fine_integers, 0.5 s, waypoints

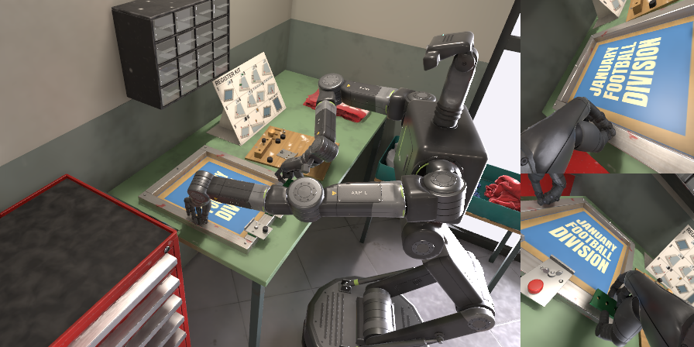R 411 -98 58, 0 0 -100, 95 -33 0, 15, tips 18 26 106, 17 67 108, 6 45 62, -10 43 56, -22 41 51. L 663 131 40, -7 15 -99, -50 85 16, 0, tips 13 -47 122, 21 -44 123, 5 -49 123, -12 -51 122, -28 -88 110. Base. Camera 343 1019 975, 12 -78 -61, -98 -19 5
41125,-9813,5809,25582,18231,-56,1491,1794,2608,10650,1727,6675,10754,640,4523,6241,-999,4335,5573,-2174,4145,5107,66257,13058,3958,8168,-29899,-2508,0,1282,-4686,12180,2075,-4434,12296,513,-4876,12347,-1209,-5075,12169,-2760,-8807,10958,0,0,0

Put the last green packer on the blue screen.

41263,-10054,4782,25532,18585,693,0,1719,3351,10405,1833,5869,10432,641,4525,6232,-1012,4365,5547,-2120,4103,5145,65834,13378,2092,8132,-29775,-2599,58,2105,-8235,9817,1895,-2744,11310,494,-3829,11828,-1216,-5118,12176,-2747,-8747,11009,0,-5,-4
